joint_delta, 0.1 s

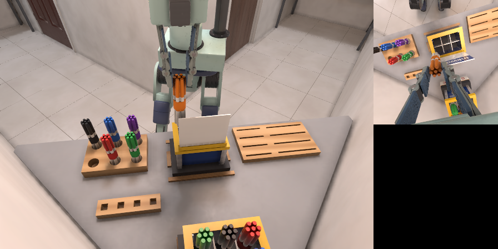R joints -1 13 7 91 -2 76 -6, 488 49 348, 0 -1 -100, -25 97 -1, 29. Torso joints 361. Base. Camera 887 119 625, -68 -9 -73, -13 99 0

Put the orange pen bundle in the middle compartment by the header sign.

R465498517510500493552471 B500500500
